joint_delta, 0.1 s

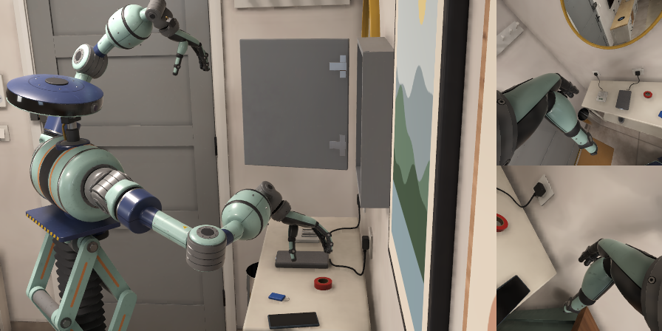R joints 29 76 -27 114 33 -85 46, 504 -528 232, -6 -38 -92, 92 -38 10, 86, tips 15 -4 124, 21 97 125, 4 97 125, -12 98 122. L joints 152 4 -96 59 113 -99 56, 452 -35 721, 0 0 -100, -100 0 0, 96, tips 15 12 123, 21 -106 124, 4 -106 125, -13 -107 122. Torso joints 479. Camera -650 -1762 1019, 58 76 -29, 79 -62 -4

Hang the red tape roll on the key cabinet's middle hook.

R548395469438453482466500t500499500i500499500m500500500r500500500
